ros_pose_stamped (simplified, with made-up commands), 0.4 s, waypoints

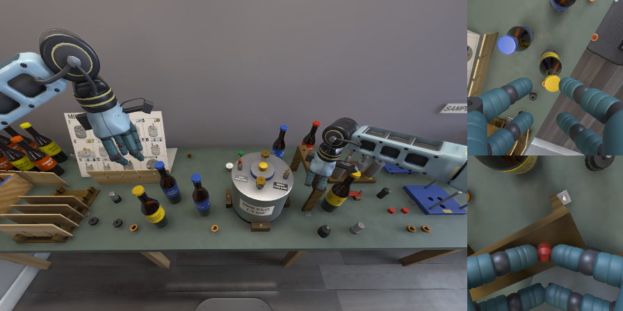R 489 -284 877, 0 0 -100, -89 45 0, 8, tips 18 -12 108, 19 12 108, -19 6 108, -19 -7 108. L 436 260 1072, 0 0 -100, -91 -42 0, 22, tips 19 20 131, 19 -19 131, -19 -19 131, -19 19 131. Base. Head 0 45. Camera 135 0 1367, 70 0 -71, 0 -100 0
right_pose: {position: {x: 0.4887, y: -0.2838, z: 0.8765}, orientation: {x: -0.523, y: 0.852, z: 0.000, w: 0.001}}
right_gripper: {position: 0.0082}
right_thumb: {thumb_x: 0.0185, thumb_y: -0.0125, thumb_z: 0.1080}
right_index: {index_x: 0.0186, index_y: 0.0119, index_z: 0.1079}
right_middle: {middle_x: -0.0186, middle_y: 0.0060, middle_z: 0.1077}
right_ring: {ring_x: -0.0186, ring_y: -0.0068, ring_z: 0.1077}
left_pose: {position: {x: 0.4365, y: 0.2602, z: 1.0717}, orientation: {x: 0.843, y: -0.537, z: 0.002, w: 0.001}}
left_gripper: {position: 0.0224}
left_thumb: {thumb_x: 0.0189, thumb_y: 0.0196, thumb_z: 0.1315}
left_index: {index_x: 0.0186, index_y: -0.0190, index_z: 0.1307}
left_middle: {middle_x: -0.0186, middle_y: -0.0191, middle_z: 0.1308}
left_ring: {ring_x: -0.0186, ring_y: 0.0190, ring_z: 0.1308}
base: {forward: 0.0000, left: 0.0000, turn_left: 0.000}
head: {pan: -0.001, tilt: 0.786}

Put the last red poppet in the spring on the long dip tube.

right_pose: {position: {x: 0.4886, y: -0.2839, z: 0.8930}, orientation: {x: -0.522, y: 0.853, z: 0.000, w: 0.001}}
right_gripper: {position: 0.0000}
right_thumb: {thumb_x: 0.0185, thumb_y: -0.0108, thumb_z: 0.1073}
right_index: {index_x: 0.0186, index_y: 0.0091, index_z: 0.1064}
right_middle: {middle_x: -0.0186, middle_y: 0.0035, middle_z: 0.1058}
right_ring: {ring_x: -0.0186, ring_y: -0.0051, ring_z: 0.1063}
left_pose: {position: {x: 0.4361, y: 0.2600, z: 1.0720}, orientation: {x: 0.843, y: -0.537, z: 0.004, w: 0.001}}
left_gripper: {position: 0.0223}
left_thumb: {thumb_x: 0.0189, thumb_y: 0.0194, thumb_z: 0.1314}
left_index: {index_x: 0.0186, index_y: -0.0191, index_z: 0.1306}
left_middle: {middle_x: -0.0186, middle_y: -0.0185, middle_z: 0.1307}
left_ring: {ring_x: -0.0186, ring_y: 0.0191, ring_z: 0.1308}
base: {forward: 0.0004, left: 0.0000, turn_left: 0.000}
